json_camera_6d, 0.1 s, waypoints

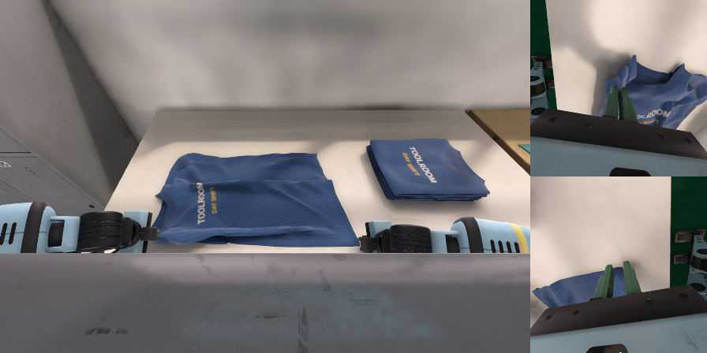R 296 203 614, 1 31 95, -1 95 -31, 18. L -325 175 605, 0 31 95, -1 -95 31, 4. Base. Head 0 52. Camera 1431, 0 -62 -79
{"right": {"position": [0.296, 0.203, 0.614], "rotation": [1.000, 0.006, -0.007, -0.008, 0.950, -0.312], "gripper": 0.018}, "left": {"position": [-0.325, 0.175, 0.605], "rotation": [-1.000, 0.012, -0.002, -0.012, -0.950, 0.312], "gripper": 0.004}, "base": [0.000, 0.000, 0.000], "head": [0.000, 0.908]}

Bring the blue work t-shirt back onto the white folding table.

{"right": {"position": [0.296, 0.201, 0.610], "rotation": [1.000, 0.006, -0.007, -0.008, 0.944, -0.329], "gripper": 0.034}, "left": {"position": [-0.325, 0.174, 0.605], "rotation": [-1.000, 0.012, -0.002, -0.012, -0.950, 0.311], "gripper": 0.004}, "base": [0.000, 0.000, 0.000], "head": [-0.011, 0.910]}
